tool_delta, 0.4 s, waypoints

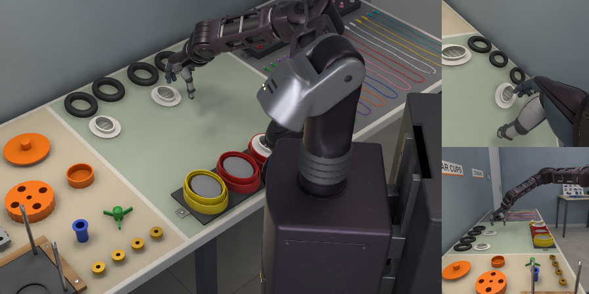R -102 992 1309, 0 100 -1, -60 0 80, 68, tips 13 -1 104, 20 79 106, 5 79 105, -9 34 55, -18 33 50. Base. Camera 1061, -1 67 74, 100 1 0

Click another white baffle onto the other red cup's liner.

R505539509499499502499t500500500m500500500r500500500l500500500 B500500500
